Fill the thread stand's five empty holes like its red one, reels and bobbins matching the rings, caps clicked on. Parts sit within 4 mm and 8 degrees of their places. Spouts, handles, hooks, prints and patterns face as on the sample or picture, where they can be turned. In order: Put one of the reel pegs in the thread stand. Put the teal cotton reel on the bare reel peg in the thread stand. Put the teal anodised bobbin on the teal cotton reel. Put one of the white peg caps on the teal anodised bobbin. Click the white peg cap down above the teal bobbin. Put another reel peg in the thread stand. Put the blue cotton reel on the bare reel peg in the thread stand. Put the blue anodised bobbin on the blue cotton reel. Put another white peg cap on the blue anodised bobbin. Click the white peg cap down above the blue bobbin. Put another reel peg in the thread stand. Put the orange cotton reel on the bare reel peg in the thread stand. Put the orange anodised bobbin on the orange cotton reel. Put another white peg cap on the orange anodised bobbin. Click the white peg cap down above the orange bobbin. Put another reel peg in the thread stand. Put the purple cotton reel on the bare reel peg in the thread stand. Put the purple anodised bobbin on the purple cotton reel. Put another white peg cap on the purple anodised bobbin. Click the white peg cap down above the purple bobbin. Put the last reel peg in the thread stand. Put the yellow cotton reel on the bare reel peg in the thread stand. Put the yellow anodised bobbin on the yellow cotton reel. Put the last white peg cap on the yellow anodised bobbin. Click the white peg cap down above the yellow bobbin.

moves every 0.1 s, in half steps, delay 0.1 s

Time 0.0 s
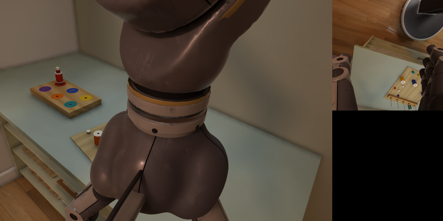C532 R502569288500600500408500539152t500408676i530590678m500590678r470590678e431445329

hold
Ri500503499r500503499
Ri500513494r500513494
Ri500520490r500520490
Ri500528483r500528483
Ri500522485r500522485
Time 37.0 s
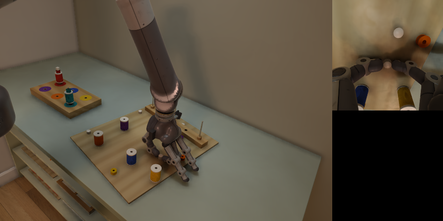C532 R508648405500600500579500439015t500479658i530624657m500517660r470625657e460493405

R500500500501500502500t500500499m500497498
Rt500503497i500495504m500492495r500495504
Rt500507495i500493506m500487492r500493506
R500496500t500508495i500492506m500486492r500493506
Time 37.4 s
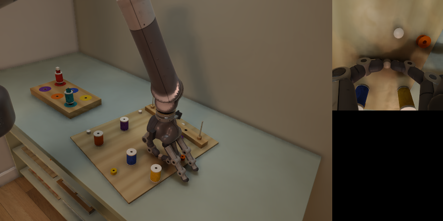C532 R507648405500600500579501439011t500480657i530622659m500515659r470622659e460493405

R500478500500498500500t500509496i500492506m500486493r500492506
R496456502500496500500i500492506r500492506
R486428508500488500500i500492505r500492506
R471410518500478500500i500492505r500492505
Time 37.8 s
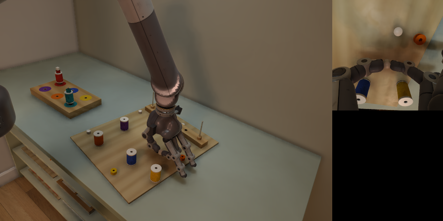C532 R507642406500600501581501441010t500481657i530613666m500514659r470613666e458489405

R455410531497468499500i500492505r500492505
R437422543498464501500i500492505r500492505
R424440552498462501500i500492504r500492505e423448505
R417456556498462501500i500491504e424460507
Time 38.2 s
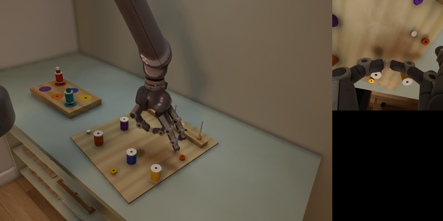C532 R496623413500600501592500462010t500481657i530603672m500514659r470604672e444473403

R410472560498462501500e431470507
R408480561498462501500e438476506
R408488561501462502500e441484509
R406494562501462502500e445490511
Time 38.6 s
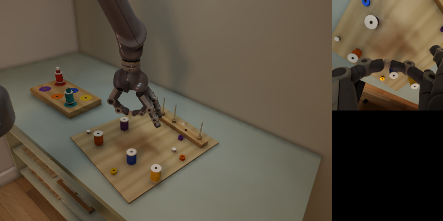C532 R476617426501600500600499491010t500481657i530596675m500514659r470599675e429465404

R407496564500462500500
R407496564500462500500
R409498563498462501500
R409498563499464503500
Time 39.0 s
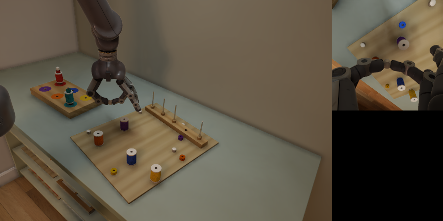C532 R456616440501600500598499520010t500481657i530596675m500514659r470599675e416463407

R407496564501464502500
R408496561500462500500
R406496562500462500500
R408496561501464502500
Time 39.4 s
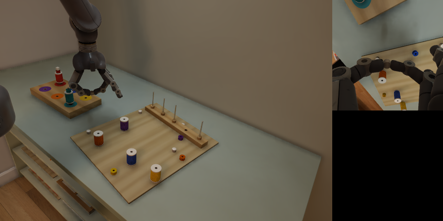C532 R435615454500600499588500547010t500481657i530596675m500514659r470599675e405464409

R409496563501464502500
R411498562502464499500
R417500556502472499500
R428504548501482502500
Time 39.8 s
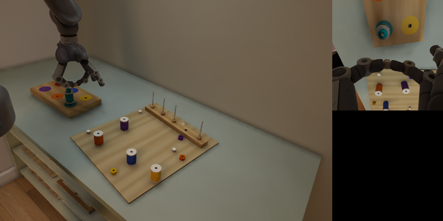C532 R415615468500600500572500569010t500481657i530596675m500514659r470599675e395467412

R454514529501490502500
R481520515
R496514505
R500504500500500500500
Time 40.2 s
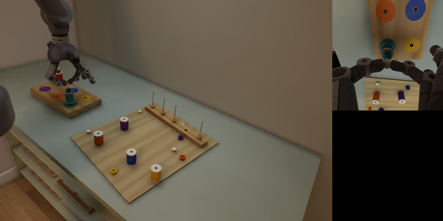C532 R406618474500600500568500574010t500481657i530596675m500514659r470599675e390471415

hold
hold
R502510499
R503520501t500506497i500499501m500489495
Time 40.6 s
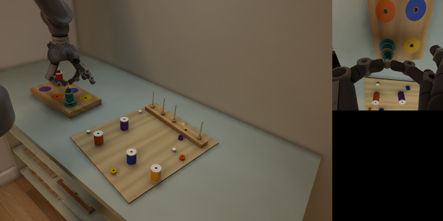C532 R407618474500600500568500574010t500481657i530596675m500514659r470599675e389471415

R502522499t500502499m500496498
R499518498t500499500i500500499m500501500
Rt500498500i500500499m500502500
R500502500t500496500m500503500
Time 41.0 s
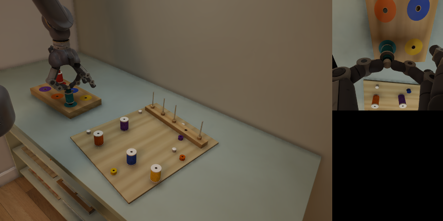C532 R407623474500600500568500574013t500480657i530594676m500516660r470599675e390474417

Rt500496500i500501500m500503500
Rt500496500i500511495m500505500r500512492
Rt500498501i500520490r500519488
R500498500i500523486r500519487
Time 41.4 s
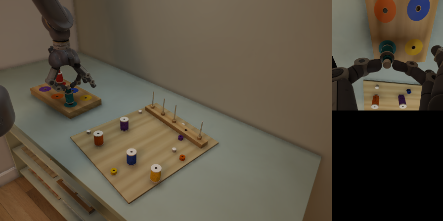C532 R407623474500600500568500574021t500476657i530601673m500520660r470604672e390474417

R500486500i500517488r500514490
R500476500t500506500i500512491m500496500r500508493
R500478500m500495500
R499486498m500495500r500505495
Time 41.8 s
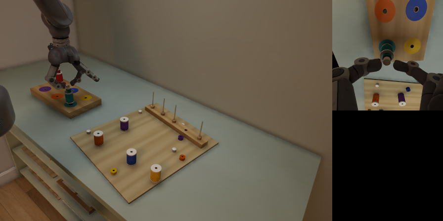C532 R407619474500600500568500574019t500478658i530623658m500520660r470620661e390473416

R500492500t500504500m500495500
Rm500495500
Rt500503500m500495500
R500502500t500504500m500495500
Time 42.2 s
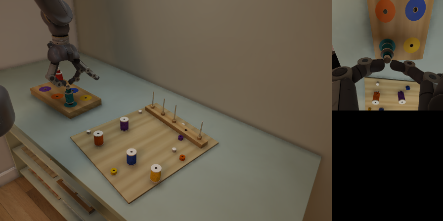C532 R407618474500600500568500574009t500482658i530625657m500514660r470620661e390471415

R500504500t500504500m500495500
R500506500t500504500m500495500
R500510500t500504500m500496500
R499516498t500505500
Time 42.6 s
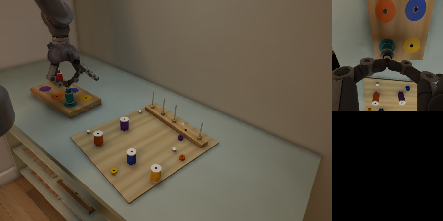C532 R407619474500600500568500574000t500486658i530625657m500508660r470619662e390472415

R499520498t500504500
R501526497500500500500t500499500m500498500
R500532496t500500499i500496503m500495498r500503498
R500534496t500502499i500493506m500491497r500498501
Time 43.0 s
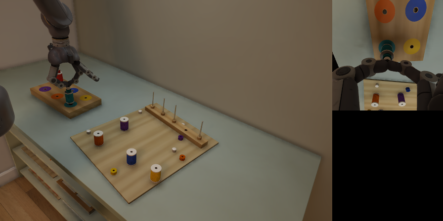C532 R407620474500600501568499574000t500489656i530625657m500508658r470619662e390473416

R500534496t500504500i500493506m500491498r500494504
Ri500492506r500492506
Ri500492506r500492506
Ri500492506r500492505
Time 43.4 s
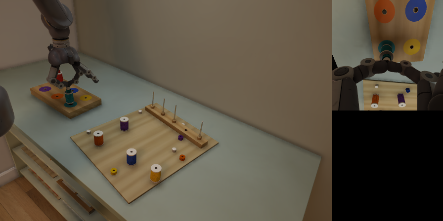C532 R407621474500600501568499574000t500488654i530616664m500507656r470614666e390473416

R500524496i500492505r500492505
R500496496i500492505r500492505
R502462495t500503501i500493504m500492499r500493504
R517436493500498500500t500501500i500502499m500497499r500501499
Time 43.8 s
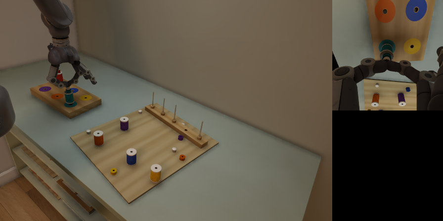C532 R407619474500600500568500574000t500488656i530606671m500506659r470604672e390473416

R536428487500496500500t500495501i500513491m500507500r500514491
R567454480500494500500t500490502i500516489m500513501r500520486
R592482473498490501500i500515489m500512501e548482488
R604496469498486501500i500509492r500510492
